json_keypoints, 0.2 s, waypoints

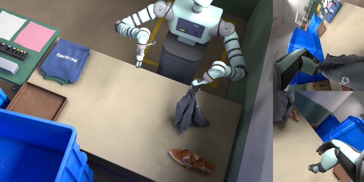R 427 -220 1127, 0 0 -100, 99 15 0, 44, tips 13 11 105, 17 68 105, 3 68 105. L 552 177 1246, 31 15 -94, -44 90 0, 0, tips 12 -33 104, 18 -38 104, 7 -41 105. Base. Camera 1418 100 2671, -45 -15 -88, -39 92 5
{"right": {"points": [426.5, -219.4, 1247.0, 395.4, -224.6, 1126.8, 458.7, -215.1, 1127.1], "thumb": [12.5, 11.0, 104.9], "index": [17.4, 67.9, 105.0], "middle": [3.3, 67.5, 105.3]}, "left": {"points": [514.4, 159.6, 1358.9, 547.4, 186.5, 1246.2, 556.2, 168.5, 1246.3], "thumb": [11.9, -33.2, 104.2], "index": [17.7, -38.3, 104.2], "middle": [6.8, -41.2, 104.9]}, "base": [0.0, 0.0, 0.000]}

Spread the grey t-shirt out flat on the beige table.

{"right": {"points": [427.3, -220.2, 1267.0, 394.9, -224.7, 1147.0, 459.2, -214.9, 1147.0], "thumb": [12.4, 10.9, 104.4], "index": [17.3, 68.3, 104.9], "middle": [3.6, 68.6, 105.8]}, "left": {"points": [515.9, 160.3, 1379.5, 547.3, 186.4, 1266.2, 556.2, 168.5, 1266.3], "thumb": [16.7, -62.3, 88.9], "index": [14.7, -21.3, 93.9], "middle": [3.7, -31.7, 99.4]}, "base": [0.0, 0.7, 0.000]}
